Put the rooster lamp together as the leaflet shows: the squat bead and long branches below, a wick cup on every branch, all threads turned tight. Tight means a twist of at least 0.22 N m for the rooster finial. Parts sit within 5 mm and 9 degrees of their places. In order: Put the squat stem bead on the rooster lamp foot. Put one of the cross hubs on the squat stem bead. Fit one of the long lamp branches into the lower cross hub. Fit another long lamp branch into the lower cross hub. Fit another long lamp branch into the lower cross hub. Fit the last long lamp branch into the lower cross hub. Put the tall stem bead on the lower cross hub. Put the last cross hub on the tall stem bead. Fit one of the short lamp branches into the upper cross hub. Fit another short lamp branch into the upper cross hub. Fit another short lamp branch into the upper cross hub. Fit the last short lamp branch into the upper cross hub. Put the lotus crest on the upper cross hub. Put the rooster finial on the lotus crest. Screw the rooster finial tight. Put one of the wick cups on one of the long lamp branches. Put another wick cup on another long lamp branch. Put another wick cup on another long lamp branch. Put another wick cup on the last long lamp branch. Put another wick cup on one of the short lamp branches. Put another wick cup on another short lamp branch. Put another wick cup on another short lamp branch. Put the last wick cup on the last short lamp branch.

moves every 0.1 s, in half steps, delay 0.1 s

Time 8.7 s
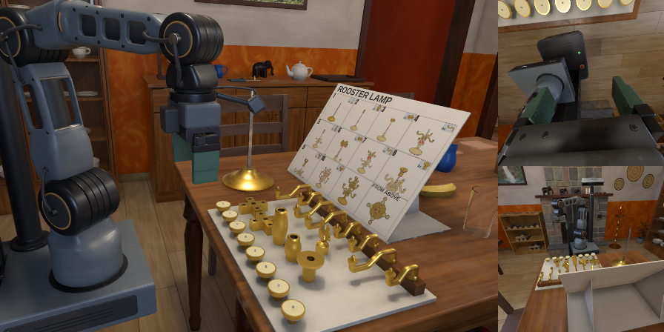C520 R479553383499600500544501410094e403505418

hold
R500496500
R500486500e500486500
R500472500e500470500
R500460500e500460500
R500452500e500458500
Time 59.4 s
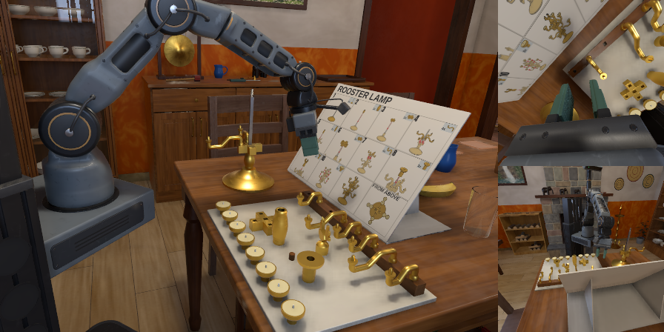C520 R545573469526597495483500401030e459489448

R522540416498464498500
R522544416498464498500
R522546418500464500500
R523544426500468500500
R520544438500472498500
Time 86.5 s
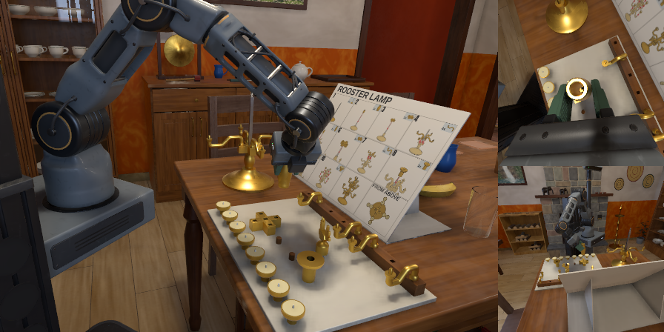C520 R524569442490574566599501514034e459488422

R498436582502496500500
R496436580500494500500
R492438582500494500500
R488440583502496500500
R484440583502496500500
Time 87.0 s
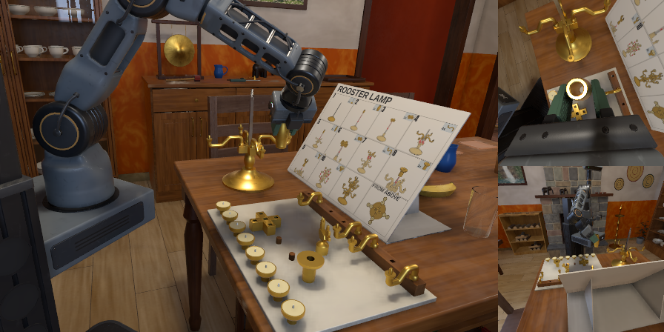C520 R522551467487574566598501519034e451481433

R482440583502496500500
R480442582502496500500
R478444582502496500500
R474444582500496500500
R470446583500496500500
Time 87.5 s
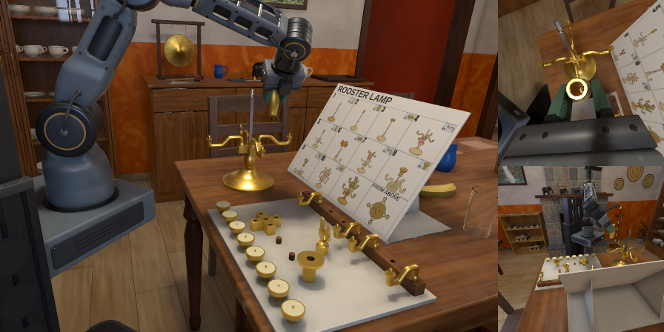C520 R516535490484574565597501523034e444478440

R466448583502496498500
R462450579
R463456569
R466468559
R476482542
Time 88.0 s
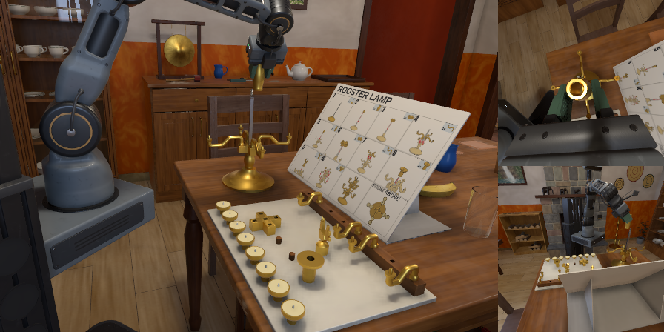C520 R507524511483574565597500525034e438476445

R484492525
R491498509
hold
hold
hold
R500498500
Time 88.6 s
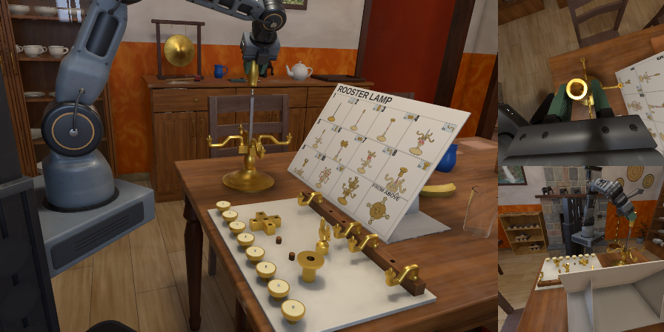C520 R504523515483574565597500525034e437475445

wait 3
R502502498
R502506498
R500512498
R498516498
R500518500
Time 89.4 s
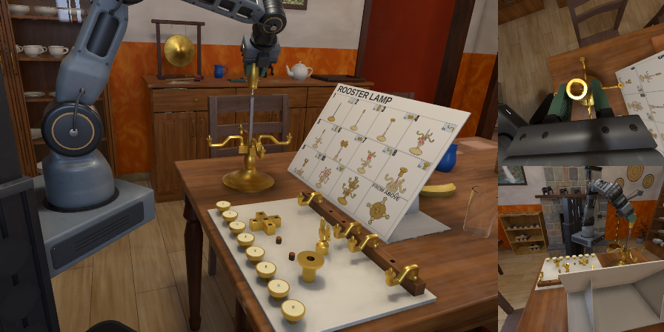C520 R504526514483574565597500525034e437476446

R500520500
R500518500
R500514498
R500512498
R500510500
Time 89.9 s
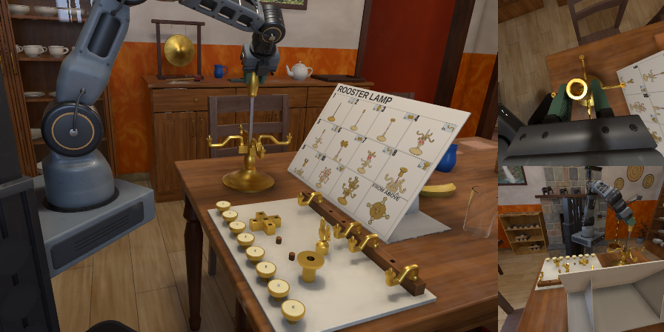C520 R504531514483574565597500525034e438476446

R500510500
R498508500
R498504498
hold
hold
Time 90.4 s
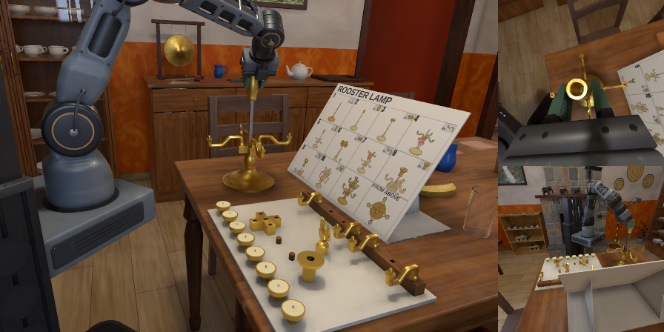C520 R504534514483574565597500525034e439476446

hold
R500510500
R500526500500500502500
R500542500
R500552498
R500556498
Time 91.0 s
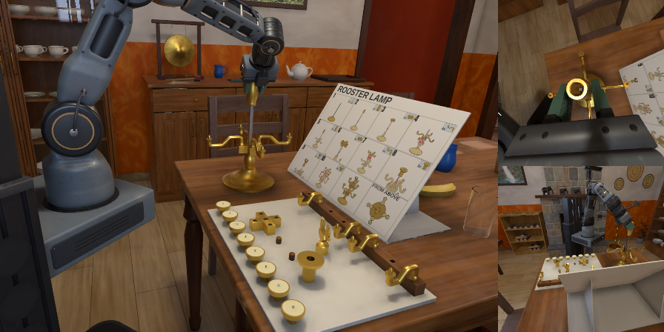C520 R504539514483574565597501525034e440477447

R500556500
R500556500
R500554500
R498556498
R500554498
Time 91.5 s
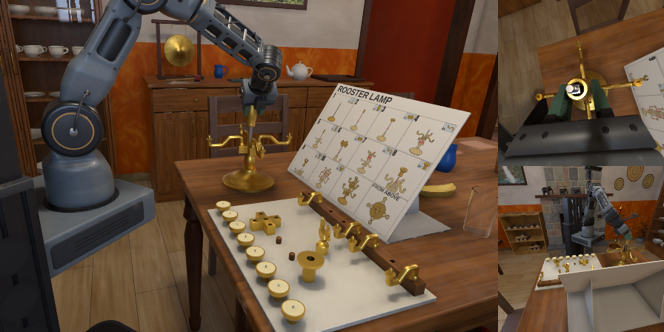C520 R504555514483574565597501525034e445480449

R500548498
R500538498
R500526500
R498516500
R498506500
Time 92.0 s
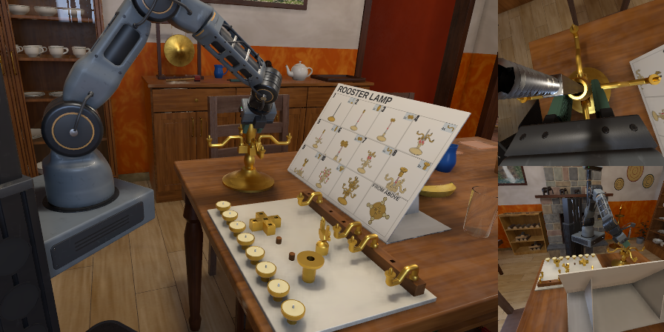C520 R504568514483574565597501525034e450483452

R500500498
hold
hold
R500502500500500500514
hold
hold
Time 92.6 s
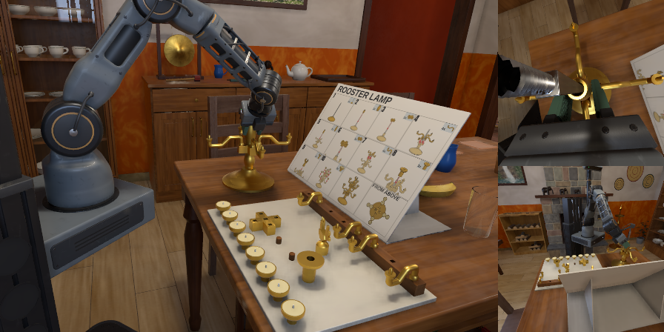C520 R504569514483574565597501525034e450484452

hold
hold
hold
R500498498
R503490490
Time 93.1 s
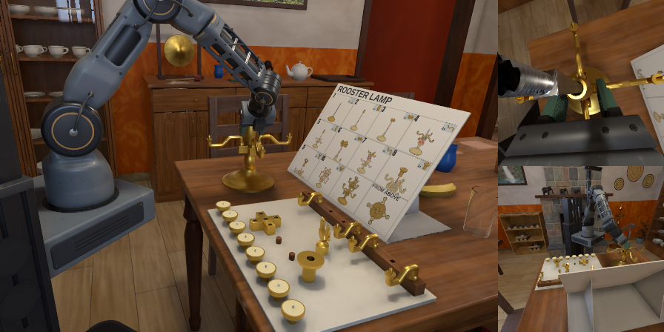C520 R504569514483574565597501525048e450484452

R506478480
R507466471
R508462461500498500490
R514468441
R518478421
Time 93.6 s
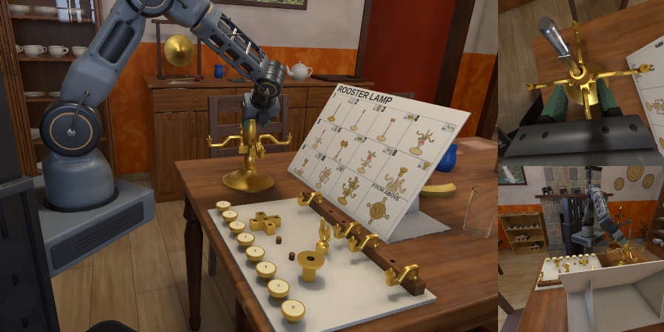C520 R506561506483574565597501525048e448481448

R517498407
R515518403498500500500
R515534405494498499500
R515542405492498497500
R515548407488496497500
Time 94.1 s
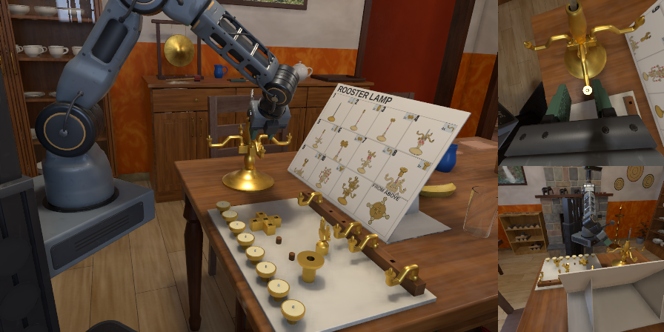C520 R510564481482575563597501526038e449480439

R513550407484494496500
R513554409484496496500
R513556411484496494500
R513560411484494494500
R512560413484494494500
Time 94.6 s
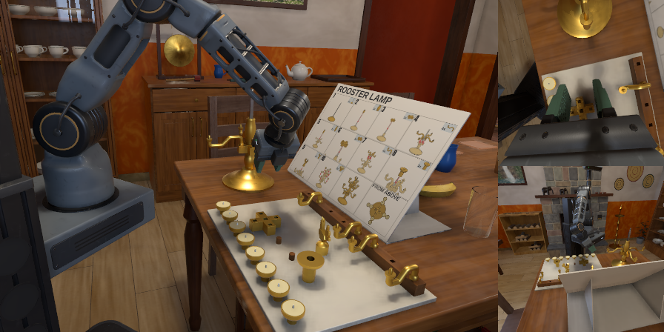C520 R514580453483584552595500530038e457485430

R512562415482496494500
R512564417482496494500
R509560429486496495500
R508554442488496495500
R504542462490496497500
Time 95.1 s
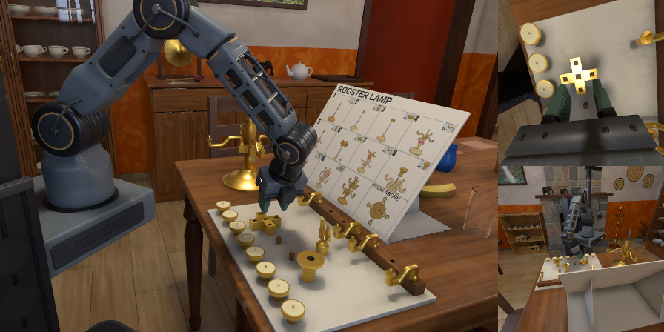C520 R517595434485590541594500534038e463491424

R502528482
R501514494496500498500
hold
hold
hold
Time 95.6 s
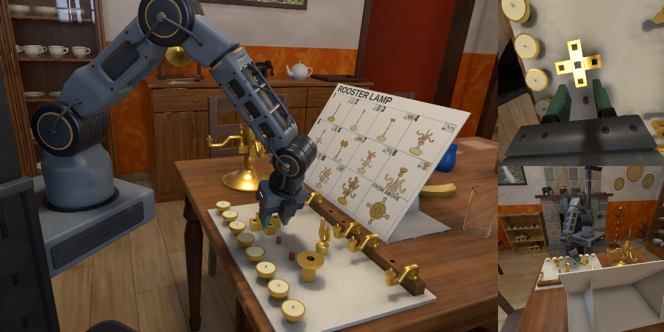C520 R517600430486592537594500535038e466494422

hold
R500508504
R497518506
R497528508
R497530510
R497524508
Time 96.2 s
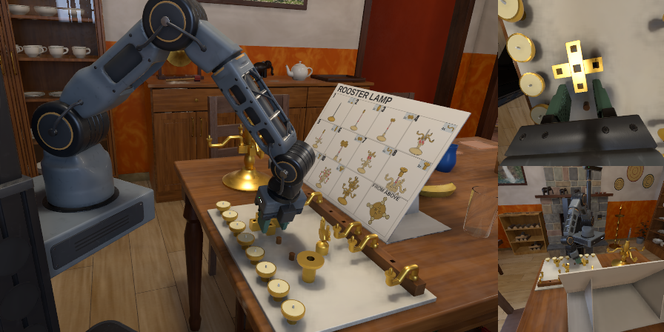C520 R517605432486592537594500535038e467496422

R497514506500500500462
R500506502
hold
R500500500
hold
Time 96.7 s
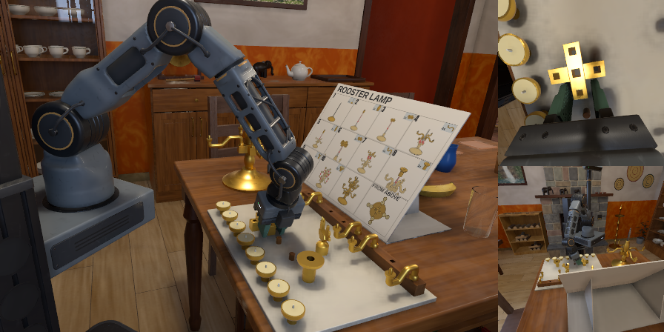C520 R516607432486592537594500535024e469497423

hold
hold
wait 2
R500486500
R500466504
R498438516500502500500
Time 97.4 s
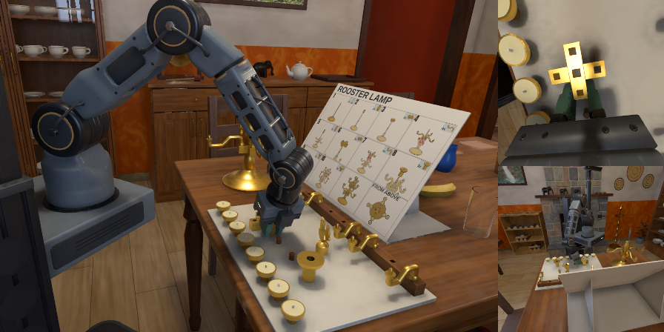C520 R516606433486592537594500535021e467495423

R495416528
R494408542502504502500
R493412554
R492416560502504500500
R492418564502504500500
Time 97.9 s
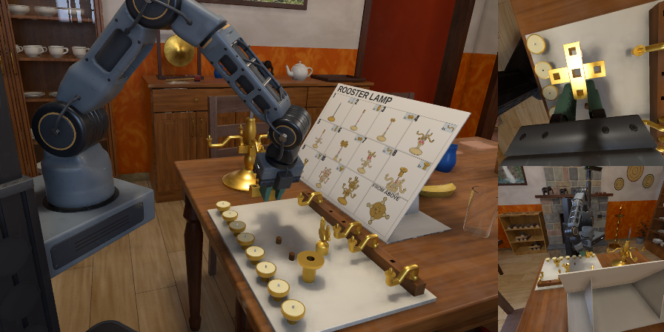C520 R515586442487592537595501533021e457486428

R490420565502504500500
R491422567502504500500
R491422569502504500500
R489424571502504500500
R489426573502504500500
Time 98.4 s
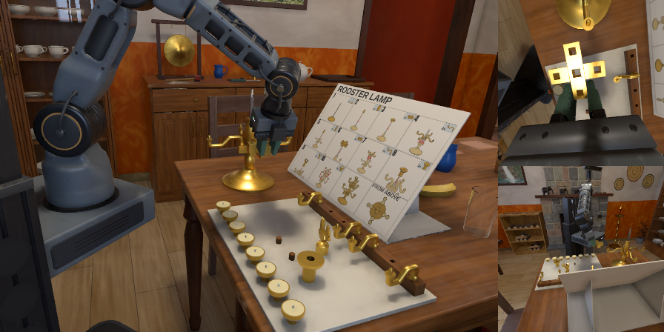C520 R513565460489592537596500529021e445478435

R491426573502504500500
R491428573502504502500
R491430575502504500500
R489432577
R488434579
